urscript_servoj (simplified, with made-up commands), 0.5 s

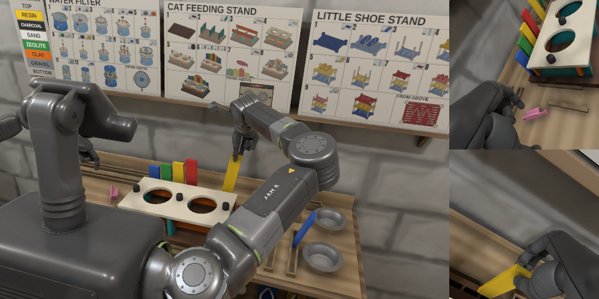R joints 122 32 -108 78 93 -65 51, 632 -149 988, -13 13 -98, 99 -3 -13, 5, tips 15 36 125, 24 56 126, 6 56 125, -10 43 56, -22 42 51. L joints 108 79 -88 110 105 -64 -15, 460 314 949, 0 -1 -100, -70 72 -1, 41, tips 15 -8 124, 14 -85 125, 6 -43 74, -10 -40 66, -21 -39 60. Torso joints 201. Base. Camera -284 -342 1510, 86 22 -47, 26 -96 3
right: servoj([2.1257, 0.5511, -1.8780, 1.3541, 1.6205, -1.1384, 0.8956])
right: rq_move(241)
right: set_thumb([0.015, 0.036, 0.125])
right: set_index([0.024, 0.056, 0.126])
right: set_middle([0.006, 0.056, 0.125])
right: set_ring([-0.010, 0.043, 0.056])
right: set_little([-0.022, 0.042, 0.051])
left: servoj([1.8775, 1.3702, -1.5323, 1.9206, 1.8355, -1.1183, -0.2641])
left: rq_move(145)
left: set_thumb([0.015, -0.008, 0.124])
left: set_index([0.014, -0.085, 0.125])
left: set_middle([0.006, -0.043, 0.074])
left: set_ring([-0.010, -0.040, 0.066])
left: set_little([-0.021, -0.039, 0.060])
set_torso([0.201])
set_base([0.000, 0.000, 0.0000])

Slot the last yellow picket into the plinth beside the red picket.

right: servoj([2.0774, 0.3668, -1.8720, 1.2220, 1.6844, -1.1536, 0.9448])
right: rq_move(255)
right: set_thumb([0.017, 0.052, 0.120])
right: set_index([0.022, 0.048, 0.123])
right: set_middle([0.006, 0.049, 0.122])
right: set_little([-0.021, 0.042, 0.051])
left: servoj([1.8790, 1.3702, -1.5315, 1.9233, 1.8349, -1.1191, -0.2608])
left: set_thumb([0.015, -0.007, 0.124])
left: set_middle([0.006, -0.044, 0.073])
set_base([0.000, 0.000, -0.0001])
